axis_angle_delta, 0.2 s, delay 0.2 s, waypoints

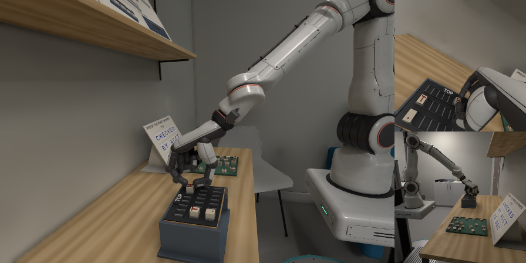R 563 209 103, 3 12 -99, 100 -6 2, 4, tips 24 48 155, 26 83 157, 9 63 91, -14 60 82, -31 58 74. Base. Camera 418 679 379, 24 -94 -24, -97 -24 -3

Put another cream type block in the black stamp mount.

position: 0.0 0.0 -0.4; rotation: -0.80 -0.46 0.38 0.7; gripper: 0.0; thumb: 0.0 0.6 -0.2; index: 0.0 -0.5 -0.2; middle: 0.0 0.1 -0.1; ring: 0.0 0.0 -0.1; little: 0.0 0.1 -0.1
base: 0.0 0.0 0.0
